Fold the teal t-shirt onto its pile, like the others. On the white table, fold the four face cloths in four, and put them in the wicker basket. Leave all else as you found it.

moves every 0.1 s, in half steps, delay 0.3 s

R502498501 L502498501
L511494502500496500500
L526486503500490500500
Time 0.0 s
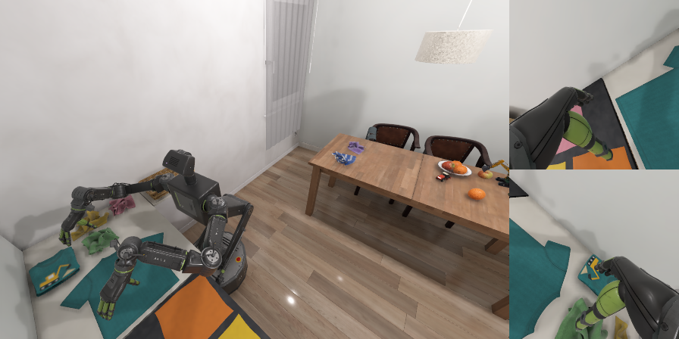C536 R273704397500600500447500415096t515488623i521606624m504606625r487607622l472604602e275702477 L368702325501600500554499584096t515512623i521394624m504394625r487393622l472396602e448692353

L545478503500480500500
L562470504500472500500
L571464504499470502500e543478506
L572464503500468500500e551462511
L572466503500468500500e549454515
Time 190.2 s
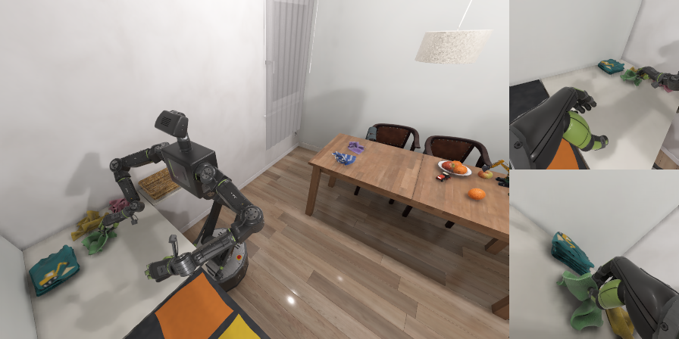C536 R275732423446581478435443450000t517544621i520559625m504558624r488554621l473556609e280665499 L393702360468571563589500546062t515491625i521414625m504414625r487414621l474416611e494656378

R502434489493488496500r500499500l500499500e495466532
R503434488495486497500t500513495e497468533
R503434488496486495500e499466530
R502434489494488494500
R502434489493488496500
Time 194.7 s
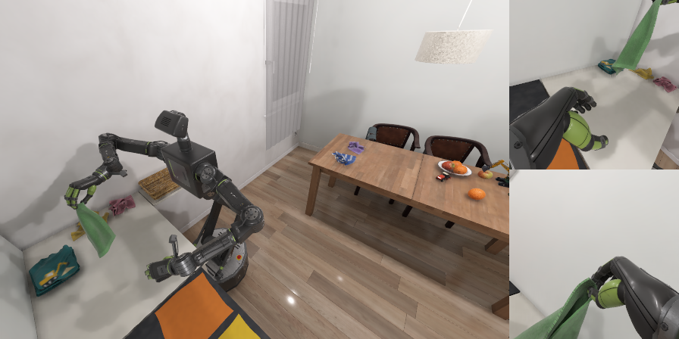C536 R310644389478571433478429433000t518545622i520560626m504557624r488553621l473555609e281625501 L393702359468571563589500546062t515491625i521414625m504414625r487414621l474416611e494656378

hold
hold
hold
hold
hold
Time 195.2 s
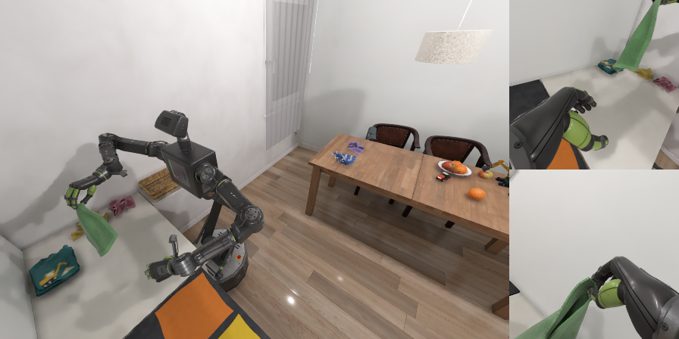C536 R310644389478571433478429433000t518545622i520560626m504557624r488553621l473555609e281625501 L393702359468571563589500546062t515491625i521414625m504414625r487414621l474416611e494656378

hold
hold
hold
hold
hold
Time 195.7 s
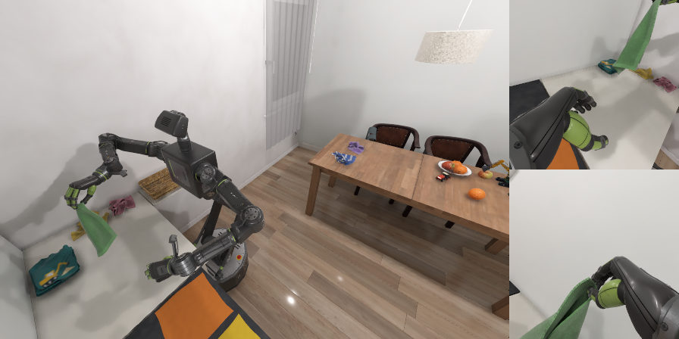C536 R310644389478571433478429433000t518545622i520560626m504557624r488553621l473555609e281625501 L393702359468571563589500546062t515491625i521414625m504414625r487414621l474416611e494656378

hold
hold
hold
hold
hold
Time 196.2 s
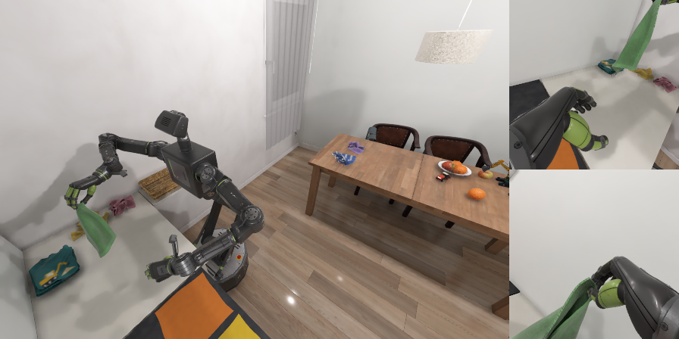C536 R310644389478571433478429433000t518545622i520560626m504557624r488553621l473555609e281625501 L393702359468571563589500546062t515491625i521414625m504414625r487414621l474416611e494656378

hold
hold
hold
hold
hold
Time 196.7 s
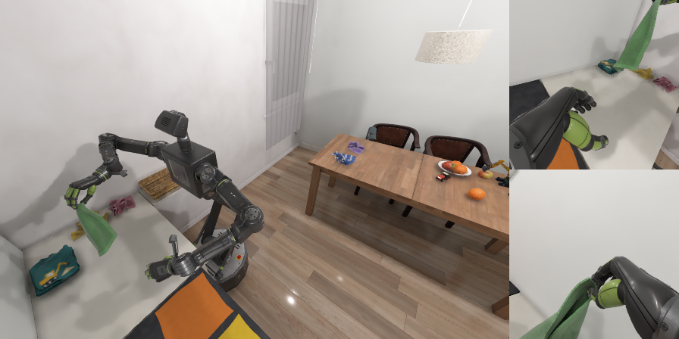C536 R310644389478571433478429433000t518545622i520560626m504557624r488553621l473555609e281625501 L393702359468571563589500546062t515491625i521414625m504414625r487414621l474416611e494656378

hold
hold
hold
hold
hold
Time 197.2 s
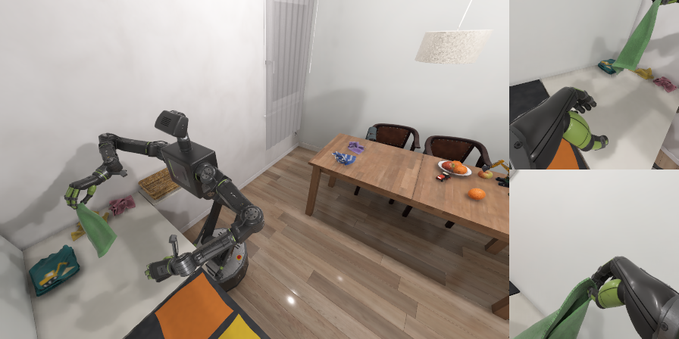C536 R310644389478571433478429433000t518545622i520560626m504557624r488553621l473555609e281625501 L393702359468571563589500546062t515491625i521414625m504414625r487414621l474416611e494656378

hold
hold
hold
hold
hold
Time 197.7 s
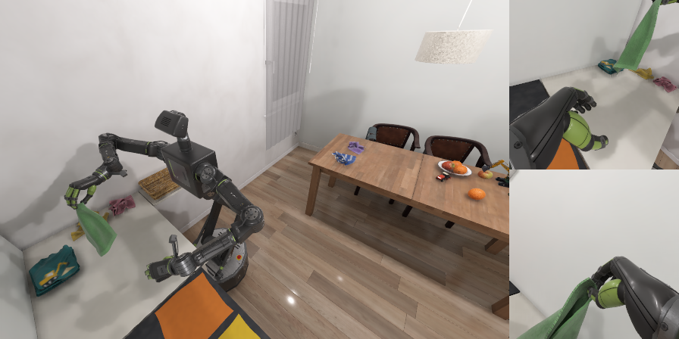C536 R310644389478571433478429433000t518545622i520560626m504557624r488553621l473555609e281625501 L393702359468571563589500546062t515491625i521414625m504414625r487414621l474416611e494656378

hold
hold
hold
hold
hold
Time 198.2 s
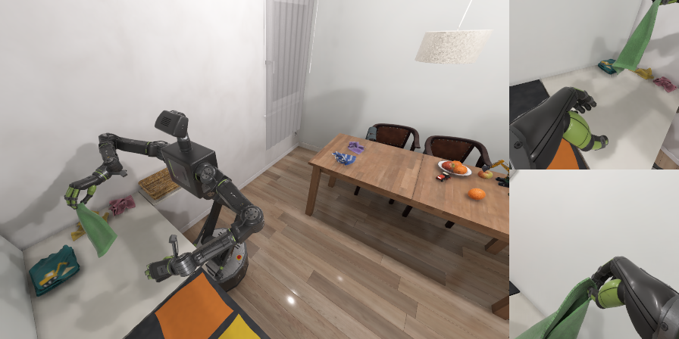C536 R310644389478571433478429433000t518545622i520560626m504557624r488553621l473555609e281625501 L393702359468571563589500546062t515491625i521414625m504414625r487414621l474416611e494656378

hold
hold
hold
hold
hold
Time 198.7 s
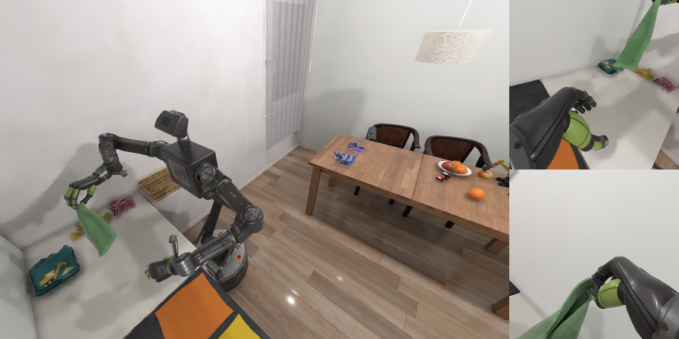C536 R310644389478571433478429433000t518545622i520560626m504557624r488553621l473555609e281625501 L393702359468571563589500546062t515491625i521414625m504414625r487414621l474416611e494656378

hold
hold
hold
hold
hold
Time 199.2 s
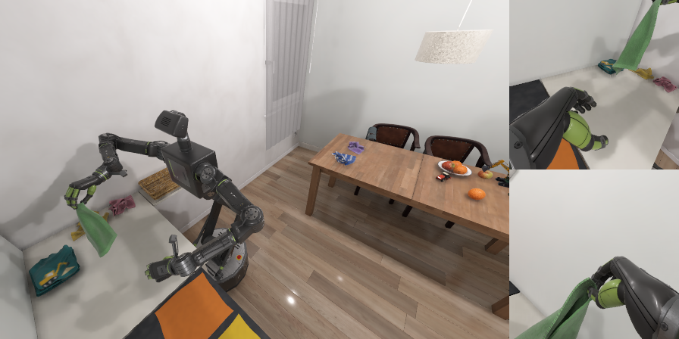C536 R310644389478571433478429433000t518545622i520560626m504557624r488553621l473555609e281625501 L393702359468571563589500546062t515491625i521414625m504414625r487414621l474416611e494656378

hold
hold
hold
hold
hold
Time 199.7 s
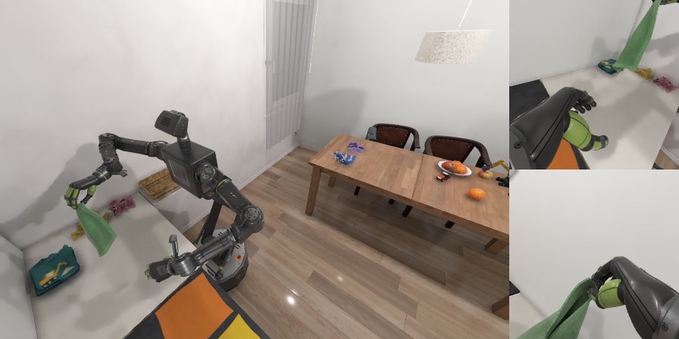C536 R310644389478571433478429433000t518545622i520560626m504557624r488553621l473555609e281625501 L393702359468571563589500546062t515491625i521414625m504414625r487414621l474416611e494656378

hold
hold
hold
hold
hold
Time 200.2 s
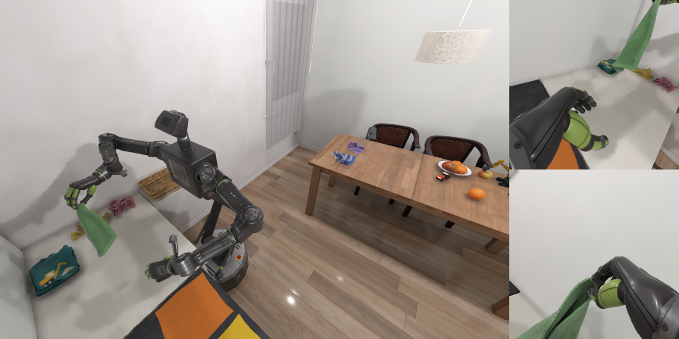C536 R310644389478571433478429433000t518545622i520560626m504557624r488553621l473555609e281625501 L393702359468571563589500546062t515491625i521414625m504414625r487414621l474416611e494656378

hold
hold
hold
hold
hold
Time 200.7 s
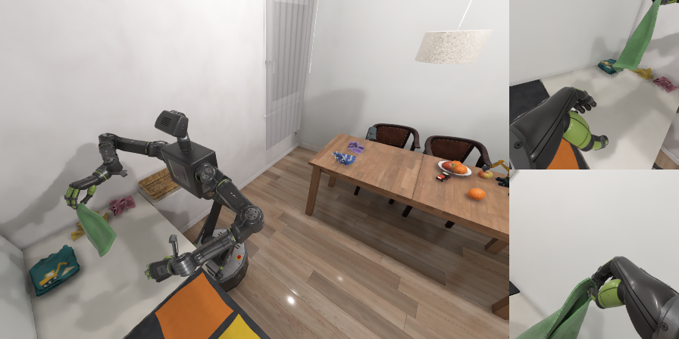C536 R310644389478571433478429433000t518545622i520560626m504557624r488553621l473555609e281625501 L393702359468571563589500546062t515491625i521414625m504414625r487414621l474416611e494656378

R503498499500502500500 L497498505501494503500i500501500
R505498496500504500500 L495498509504486505500r500501500l499497499
R509498489500506500500 L493498512507478508500t500495500i500503500m500502500
R512498486500506500500 L489498515506472510500t500501500i500501500m500501500r500501500
R513498485500508500500 L487498515506470510500t500492500i500505500m500503500
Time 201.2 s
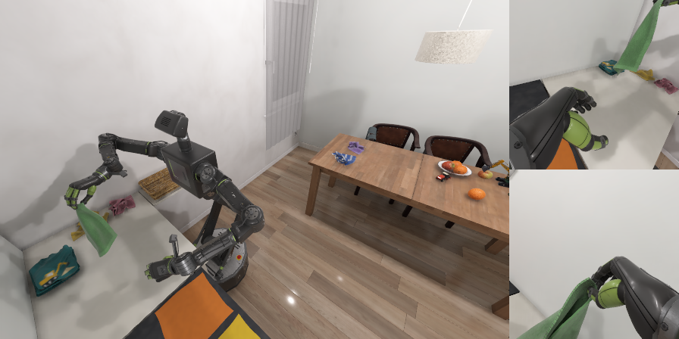C536 R311644389478571433478429433000t518545622i520560626m504557624r488553621l473555609e281625501 L392702360465570562588501548061t515491625i521415625m504414625r487414621l474416611e495656378

R512500484500508500500 L487498515507470511500t500500499i500501500m500501500r500501500l499497498
R512500484500508500500 L487498515506470513500t500501500i500499500
R512500484500508500500e512488463 L487498515506470513500t500503500i500498500r500502500l499498499
R511498485498508499500e514488464 L488498516507470511500l499497499
R510498487497508501500 L488498516507472511500l499495498
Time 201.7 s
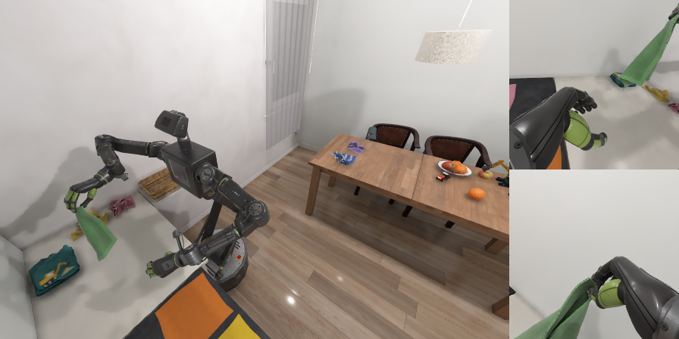C536 R314645384473571435473430434000t518545622i520560626m504557624r488553621l473555609e283623492 L388702363443562555572505569054t515487624i521418625m504417625r488415621l474417611e500653382

R508498491499506502500 L487492515505480512500t500495500i500503500m500501500l499497498
R506500494500504500500e505496487 L489492512504486509500t500499500i500501500l499495498e496492495
R505498496m500495498 L493498508503488502500l500502499e496490491
R505498496500502500500 L494500506502486501500l499497499e495492493
R504498498500504500500 L499504506502486501500e497496494
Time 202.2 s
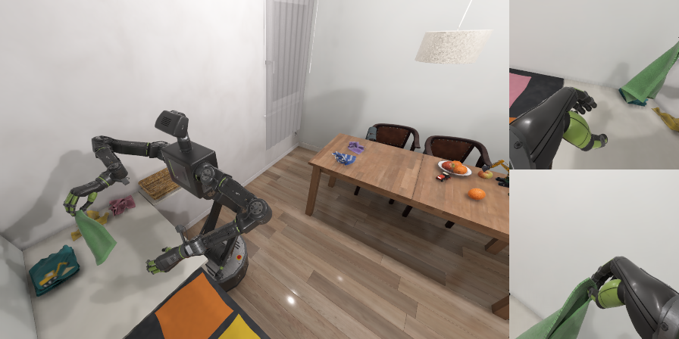C536 R316645380469570436469429437000t517545622i520560626m504557624r488553621l473555609e285621483 L384701365426552543553507584055t515488625i521418625m504417625r488417621l473417611e502652384

R504500498500504500500t500513494 L497502510503488502500m500501500r500501500l499496498
R507498492500504500500 L491498511505482507500l499497498
R508498486500506500500 L487498515506474510500l499495498
R510498483500508500500 L486498517507470511500t500495500i500503500m500501500r500501500l499497498
R512500484500508500500 L486498517507470511500t500499500i500501500r500501500l499494498
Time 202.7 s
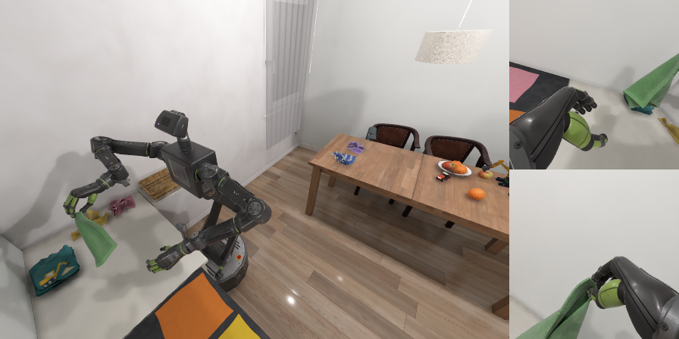C536 R317645378467571437467429437000t517545622i520560626m504557624r488553621l473555609e287620480 L383701366420549535543505590055t515488625i521418625m504418625r488417621l474419611e501650383

R512498484500508500500 L484498519507470511500t500494500i500504500m500502500r500501500l499498498e466516471
R513498485500508500500 L483498518506470510500t500501500i501500500m500501500r500501500l499498499e458516464
R511498485499508502500 L483496513503470511500l499499499
R511498485497508501500 L482498511503468511500t500502500i500499500r500501500l500500499
R512500484498510499500 L480500507499468509500l500500499
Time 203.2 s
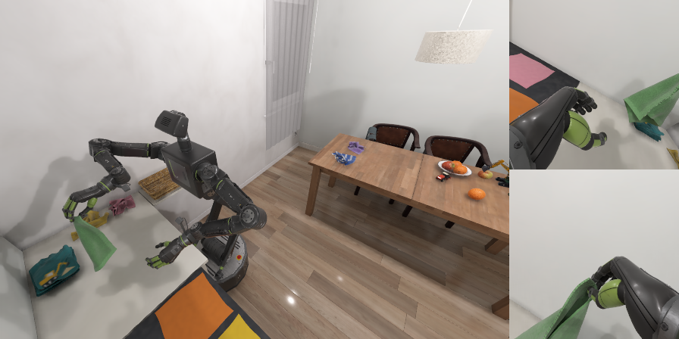C536 R320645373463571440463430439000t517545622i520560626m504557624r488553621l473555609e291619471 L378701370409539514516502599049t515485625i521421625m504419625r488418621l473417611e495654378

R512500484500508500500 L477500503496468507500m500501500r500501500l500501499
R512500484500508500500 L477500500494466506500
R511498485500508500500 L476500502494466506500t500499500l500501500
R512498484500508500500e526494471 L476500502496466507500i500501500
R512498484500508500500 L476498502496468507500
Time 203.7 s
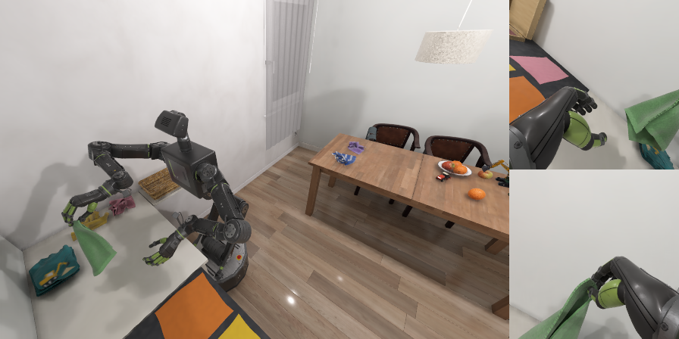C536 R323646368458571443458429443000t517545622i520560626m504557624r488553621l473555609e296619463 L373701370406531487487502599051t515486625i521420625m504420625r488419621l473417609e479663369

R513498485500508500500 L477498500494468506500e426562508
R512498486500508500500 L477500500495466504500r500501500e433570519
R513498485500508500500 L476500502497466505500e434570526
R512498484498508499500 L473498503496468507500e436568535
R512500484500508500500 L473500503495468509500e450584554
